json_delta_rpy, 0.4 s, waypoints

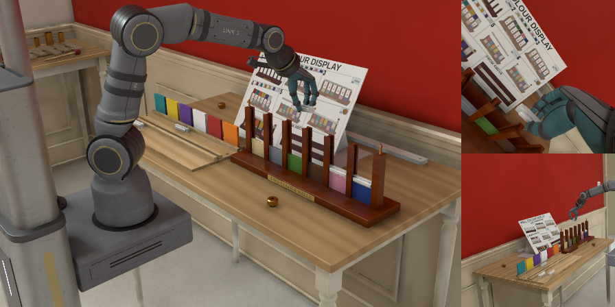R 531 -100 995, 1 -11 -99, 100 -4 1, 12, tips 13 26 104, 20 50 105, 4 51 105. Base. Camera -419 -1017 1461, 56 72 -41, 78 -63 -5

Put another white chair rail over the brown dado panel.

{"arm": {"position": {"x": -1.0, "y": -51.7, "z": -25.9}, "rotation": {"roll": -0.5, "pitch": -0.1, "yaw": 0.3}, "grip": 0.00, "thumb": {"thumb_x": 5.0, "thumb_y": 23.0, "thumb_z": -9.0}, "index": {"index_x": -2.2, "index_y": -14.2, "index_z": -5.9}, "middle": {"middle_x": -0.8, "middle_y": -6.8, "middle_z": -2.8}}, "base": {"forward": 0.0, "left": -0.2, "turn_left": 0.0}}
